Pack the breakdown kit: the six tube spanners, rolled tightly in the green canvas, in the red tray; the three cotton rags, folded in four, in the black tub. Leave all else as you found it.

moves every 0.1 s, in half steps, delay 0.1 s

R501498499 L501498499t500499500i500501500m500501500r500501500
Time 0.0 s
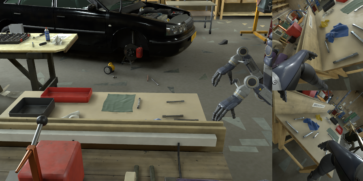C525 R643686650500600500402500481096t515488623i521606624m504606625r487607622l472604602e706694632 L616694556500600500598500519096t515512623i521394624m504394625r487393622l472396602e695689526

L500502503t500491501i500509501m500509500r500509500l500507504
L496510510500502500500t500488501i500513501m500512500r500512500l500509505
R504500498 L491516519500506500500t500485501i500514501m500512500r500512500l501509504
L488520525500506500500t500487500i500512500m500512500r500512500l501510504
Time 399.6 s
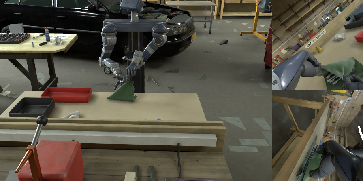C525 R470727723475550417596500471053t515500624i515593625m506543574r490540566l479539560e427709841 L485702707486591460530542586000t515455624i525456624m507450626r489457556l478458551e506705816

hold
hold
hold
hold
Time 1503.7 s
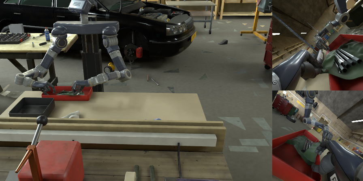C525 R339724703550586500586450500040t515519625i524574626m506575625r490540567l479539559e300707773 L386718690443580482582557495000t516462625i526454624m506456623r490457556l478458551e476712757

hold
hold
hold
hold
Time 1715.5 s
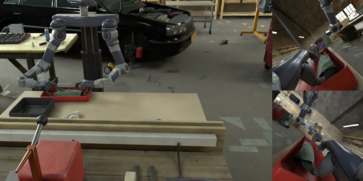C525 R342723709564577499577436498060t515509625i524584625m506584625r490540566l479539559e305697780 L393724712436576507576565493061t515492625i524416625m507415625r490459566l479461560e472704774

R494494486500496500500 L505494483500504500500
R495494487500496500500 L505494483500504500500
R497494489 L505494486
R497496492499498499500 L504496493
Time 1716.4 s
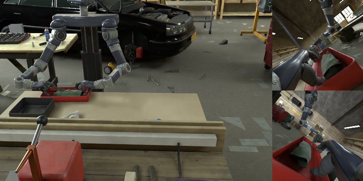C525 R340722705565576501576435501060t515509625i524584625m506584625r490540566l479539559e302693774 L394723707436576508576565491061t515492625i524416625m507415625r490459566l479461560e474701768

L501498501500502500500
hold
hold
L500500503
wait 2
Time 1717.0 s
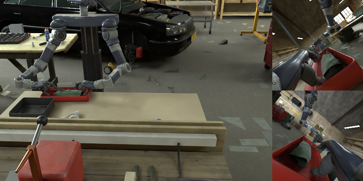C525 R340722705565576501576435501060t515509625i524584625m506584625r490540566l479539559e302693774 L394723707436576509576565490061t515492625i524416625m507415625r490459566l479461560e475701767

R503498500499502501500t500508500i500492500m500492500 L500498500499498499500t500492500i500509500m500508500
R507496498499504507500t500511500i500488500m500488500 L498494496497496494500t500488500i500512500m500512500
R508492497499504510500t500511500i500488500m500488500 L497492494498494490500t500489500i500512500m500512500
R508492497498504511500t500511500i500488500m500488500 L497492494497494489500t500490500i500512500m500512500
R510494495498504511500t500510500i500488500m500488500 L497494494495496490500t500490500i500511500m500512500e512492490
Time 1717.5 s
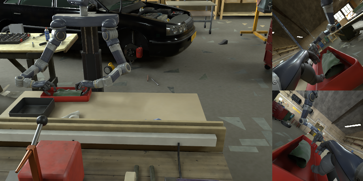C525 R341721704560580499580440499037t515520625i524572625m506572625r490540566l479539559e303694776 L394722706440580506579560492037t515480625i524428625m507428625r490459566l479461560e475701767

R510494495498506511500t500511500i500488500m500488500 L495494493495496490500t500490500i500512500m500512500
R510494495498506511500t500512500i500494500m500495500e496498507 L497494492497494489500t500489500i500505500m500507500
R510494495498506511500t500505500i500495500m500495500e495498506 L494494495497494489500t500493500i500505500m500505500
R510494495498506511500t500505500 L494494495495494487500t500495500i500503500m500503500
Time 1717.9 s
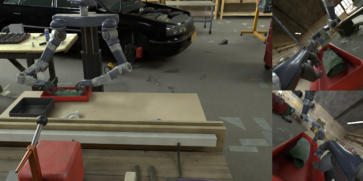C525 R342720703553585495585447497012t515533625i524560626m506560625r490540566l479539559e302694777 L393721704446584501584553493012t515468625i524440625m507440625r490459566l479461560e477699765

R511496497498504511500t500506498i499495499m500495499 L494496495495496487500t500497499i499502500
R513498498498504511500t500502499i500499499m500499499 L493498496494496489500t500490496i499505498m499505498r500500498l500500498
R513498498495504512500t500501500 L493500496495496490500t500496498i499502499m499502499r500501500l500500499
R514500499496502510500i501501501m500501501 L493500499495498490500t500493498i499504499m500503499r500500498l500500498
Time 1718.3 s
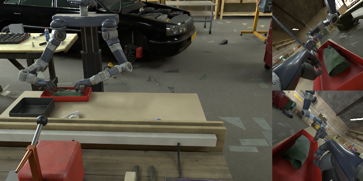C525 R344720701545589492589455495003t515538624i523556625m506556625r490540566l479539559e303695779 L391721702454589496589545494000t516460623i523445624m506445624r490459565l479461559e478698763

R514502499496502510500 L493500499495498490500t501490497i499505499m500505498r500500497l501500497
R513504501496500510500 L493502499495498490500t501487495i499507498m500506497
R511502502498500509500 L492502500497500492500t499507503i501497501m500496502r500500499l501500500
R513502501498502509500 L492502500497500492500r500500502l500500502
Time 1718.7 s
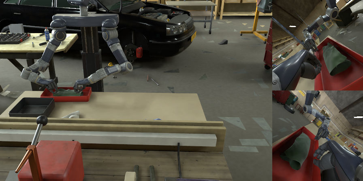C525 R347721701538592489592461495005t515537625i524557626m506557626r490540566l479539559e303695779 L390721701461592493592538494000t516455621i523447624m506448623r490460562l479461556e478697760

R513504501498502509500 L493504499495498490500r500499503
R513504501498500509500 L493504502494498492500r500500502l500500502
R511504502496500510500 L493502502495498493500r500500502l500500502
R511502502496502510500 L492502500497498492500
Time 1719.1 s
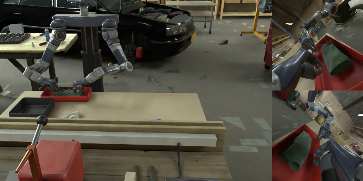C525 R349722701532594487594468495004t515537625i524557626m506557626r490540566l479539559e304696779 L388722701467594490595532494004t515463625i524444625m506443626r490459565l479461559e478696758

R513504501498502509500 L492504500497500492500
R513504501498502509500 L493504502497500492500
R511504502498502509500 L494504500495498490500
R511504502496500510500 L493504502494498492500
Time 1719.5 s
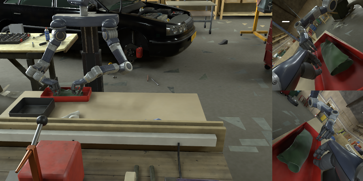C525 R351723700525596485596474494004t515537625i524557626m506557626r490540566l479539559e305697780 L387723700474596488596526494005t515463625i524444625m506443626r490460566l479461560e478695755

R511506502496500510500 L493504502495500493500
R511506502498500509500 L493506502497500492500
R510508501499502507500 L494508500497498492500
R508508500496502507500e497498500 L494508500497498492500
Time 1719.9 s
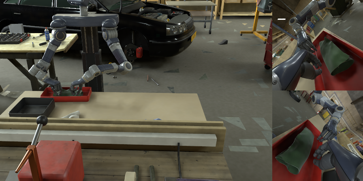C525 R353725700518597483598481494004t515537625i524557626m506557626r490540566l479539559e306697780 L385725700480597485598519494005t515463625i524444625m506443626r490460566l479461560e477694753

R507508501496500507500 L496506502497500494500
R506508503497500506500 L497508503497500494500
R506508503499500504500 L497510503e501496493
R504508501499500504500 L499510501498500496500
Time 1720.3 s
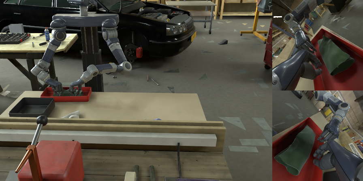C525 R355727700513597481599485494004t515537625i524557626m506557626r490540566l479539559e306697780 L384727700485597482599514494005t515463625i524444625m506443626r490460566l479461560e477693752

R504510501499500504500 L499510501498500496500
R504510501499500504500 L499510501498500496500
R504510501499500504500 L499510501498500496500
R503510503499500504500 L497510503497500497500
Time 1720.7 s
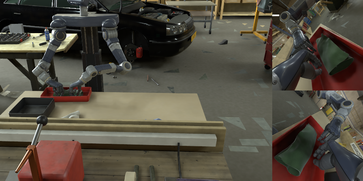C525 R355729700510597480599488494004t515537625i524557626m506557626r490540566l479539559e306698780 L384729700488598482599511494005t515463625i524444625m506443626r490460566l479461560e476693751

R503510503499500504500 L497510503497500497500
R504510501499500504500 L499510501498500496500
R504510501499500504500 L499508501498500496500
R503508503499500504500 L499508501498500496500
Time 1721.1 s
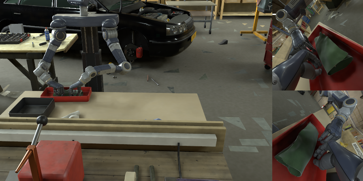C525 R356732700507598479599492494004t515537625i524557626m506557626r490540566l479539559e307698781 L384732700491598480599508494005t515463625i524444625m506443626r490460566l479461560e476693750

hold
hold
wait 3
R500500503 L502498504
R500500506 L502498507
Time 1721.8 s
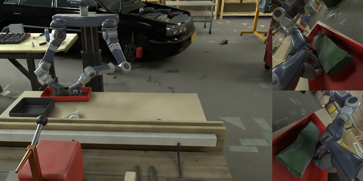C525 R356733700506598479600493494004t515537625i524557626m506557626r490540566l479539559e307698781 L383733700492598480600507494005t515463625i524444625m506443626r490460566l479461560e475693750

R502498510 L502500510
R502498510 L500500511
R502500510 L500498511
R500500511 L500498511
